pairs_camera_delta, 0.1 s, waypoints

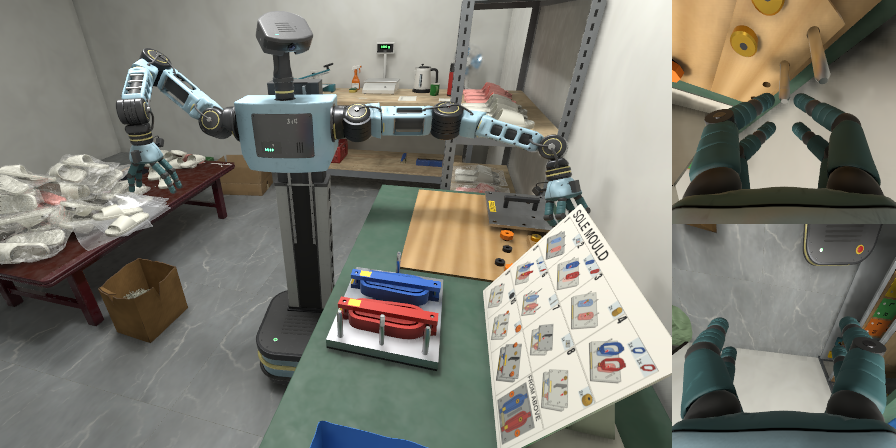R -547 -114 1090, 3 88 48, 99 3 -12, 112, tips 19 -66 131, 19 66 131, -19 66 131, -19 -66 131. L 632 9 977, 19 98 0, 94 -18 28, 19, tips 18 17 131, 19 -17 131, -19 -17 131, -19 18 131. Base. Camera 603, -3 -88 -48

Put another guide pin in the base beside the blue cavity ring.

R: position x=-1 y=+1 z=+0 rotation rx=-0.1 ry=+0.0 rz=+0.0 | L: position x=+0 y=+5 z=+3 rotation rx=+0.1 ry=-0.8 rz=-0.3 grip=+1 index index_x=+0 index_y=+0 index_z=+1 middle middle_x=+0 middle_y=+0 middle_z=+0 ring ring_x=+0 ring_y=-1 ring_z=+0 | base forward=+0 left=+0 turn_left=+0.0
